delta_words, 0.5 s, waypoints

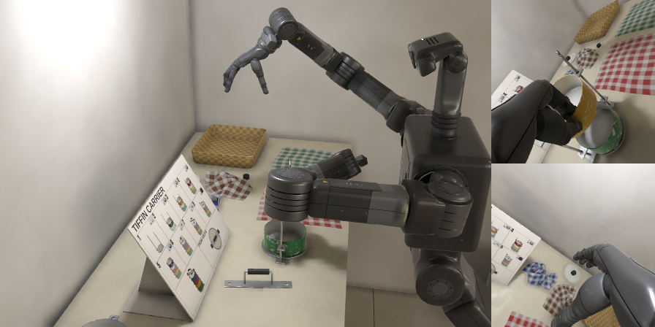R 2 499 1520, 0 100 0, -98 0 20, 96, tips 15 -12 123, 21 106 124, 4 106 125, -13 107 122, -28 104 102. L 172 770 1322, -14 98 14, 60 20 -78, 0, tips 15 -38 124, 20 -52 126, 5 -49 124, -13 -48 122, -28 -54 109. Base. Camera 954, 0 44 90, 100 0 0

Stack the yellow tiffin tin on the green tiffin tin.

R right 0 L left 1 down 53 tipaway 0t498466482i498526486m500503499r502506497l500501500 B500500500
